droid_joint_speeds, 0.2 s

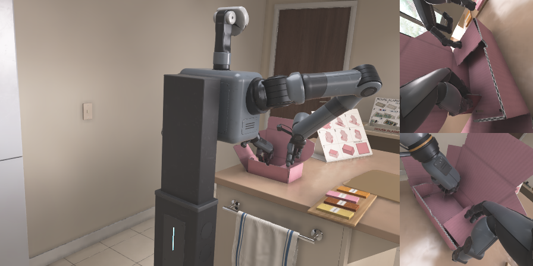R joints 90 72 -122 131 30 -34 92, 461 -105 93, -16 7 -98, 92 38 -12, 78, tips 17 -1 123, 28 95 125, 6 93 125, -13 40 67. L joints 18 37 -50 115 14 -57 -4, 527 61 45, 38 22 -90, -48 88 0, 0, tips 17 -36 123, 24 -52 125, 6 -50 124, -14 -43 56. Torso joints 782. Base. Camera -1009 -811 557, 74 63 -22, 65 -75 5

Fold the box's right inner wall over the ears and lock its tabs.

[0.29, -0.01, -0.35, -0.12, 0.04, 0.51, -0.60, 0.17, 0.000, 0.000, 0.000, 0.000, 0.000, 0.000, 0.000, 0.005, 0.000, 0.000, 0.000, 0.000, 0.00, 0.00, 0.00, 0.00, 0.00, 0.00, 0.00, 1.00, 0.000, 0.000, 0.000, 0.000, 0.000, 0.000, 0.000, 0.000, 0.000, 0.000, 0.000, 0.000, 0.000, 0.000, 0.000, 0.00]
